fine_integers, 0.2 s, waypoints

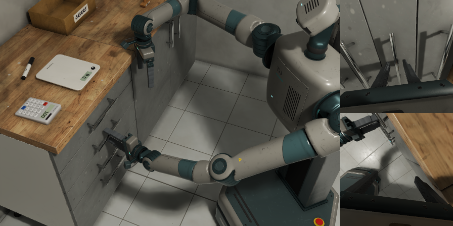R 496 -486 205, 0 0 -100, 0 -100 0, 128. L 720 -364 30, 50 -86 -8, 6 -6 100, 44. Camera 876 798 1330, -25 -65 -72, -93 37 -1
49563,-48632,20465,-31403,-9,35,12800,72050,-36449,2998,16051,4477,3791,4360

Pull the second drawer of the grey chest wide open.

49554,-48619,20476,-31414,-9,18,12800,72056,-36388,3004,16046,4475,3792,1089
